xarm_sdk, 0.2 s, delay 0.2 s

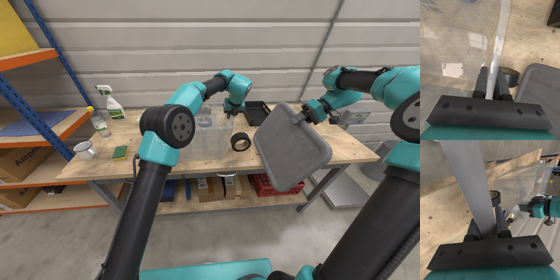R 545 -427 1165, 3 71 -70, 0 70 71, 22. L 707 -167 1120, 37 7 -93, 1 -100 -6, 14. Camera 54 -7 1510, 76 -6 -65, -8 -100 0
right.set_servo_cartesian([544.7, -427.2, 1164.8, 134.7, 1.5, 178.8])
right.set_gripper_position(201)
left.set_servo_cartesian([707.3, -166.9, 1120.2, -176.0, -21.4, -0.7])
left.set_gripper_position(128)

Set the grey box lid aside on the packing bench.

right.set_servo_cartesian([545.7, -451.5, 1176.5, 134.4, 1.6, 176.1])
right.set_gripper_position(3)
left.set_servo_cartesian([726.0, -123.8, 1119.3, -174.6, -20.9, -1.1])
left.set_gripper_position(2)
